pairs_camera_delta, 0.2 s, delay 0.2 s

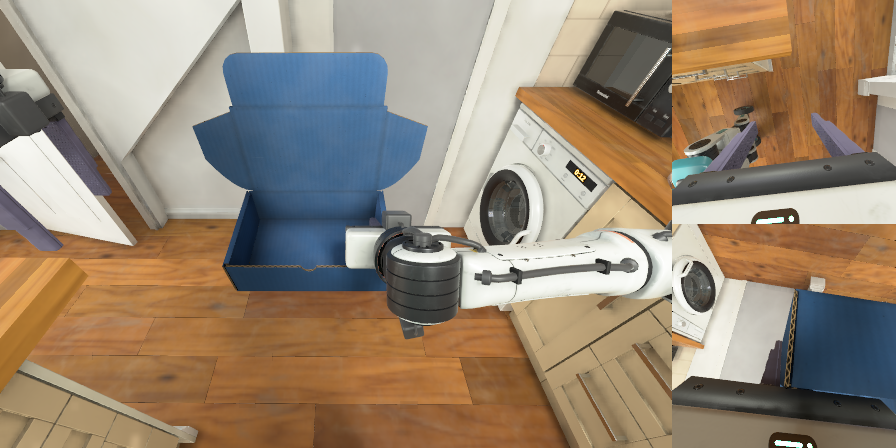R 78 2 505, 0 -19 98, -100 0 0, 9. L -367 -17 392, 0 71 71, 0 -71 71, 100. Base. Head 0 45. Camera 427, 0 -71 -71

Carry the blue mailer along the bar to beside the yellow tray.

R: position x=+0 y=+0 z=-1 rotation rx=+0.1 ry=-0.2 rz=+0.2 grip=-9 | L: position x=+0 y=+0 z=-1 rotation rx=+0.1 ry=+0.0 rz=-0.1 | base forward=+96 left=+0 turn_left=+0.0
